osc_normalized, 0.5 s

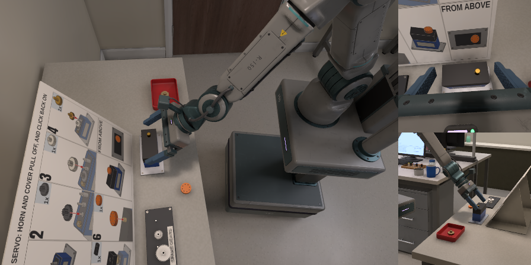R 610 225 87, 71 15 -69, 20 -98 0, 110. Camera 512 528 688, -5 -50 -87, -99 -5 9

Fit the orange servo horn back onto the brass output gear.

[-0.253, 0.227, 0.116, 0.002, -0.002, 0.015, 0.13]
